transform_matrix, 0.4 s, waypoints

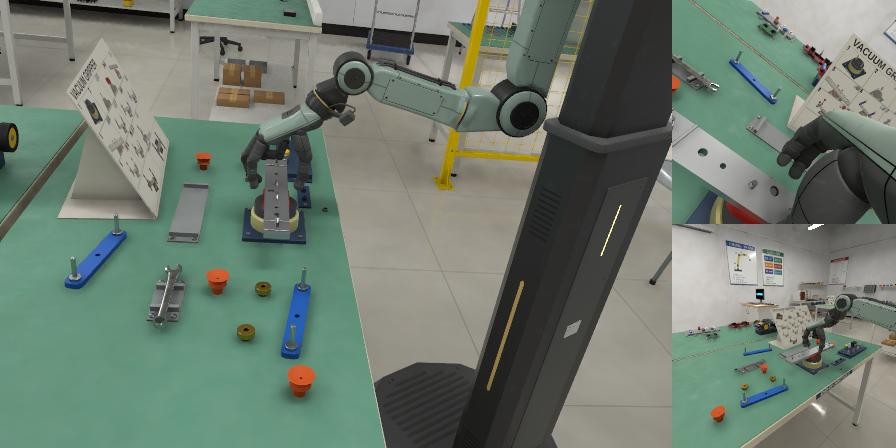R 299 429 911, 1 3 -100, 49 87 3, 67, tips 20 12 149, 31 102 151, 8 95 149, -13 49 80. Base. Camera -645 1004 1432, 69 -54 -48, -56 -82 11
matrix: -0.870 0.492 0.009 0.299 0.492 0.870 0.026 0.429 0.005 0.027 -1.000 0.911; gripper: 0.067; thumb: 0.020 0.012 0.149; index: 0.031 0.102 0.151; middle: 0.008 0.095 0.149; ring: -0.013 0.049 0.080
base: 0.000 0.000 0.000

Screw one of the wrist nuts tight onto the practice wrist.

matrix: -0.870 0.492 0.009 0.299 0.492 0.870 0.026 0.429 0.005 0.027 -1.000 0.910; gripper: 0.082; thumb: 0.020 -0.012 0.148; index: 0.020 0.125 0.149; middle: 0.008 0.053 0.091; ring: -0.013 0.049 0.079
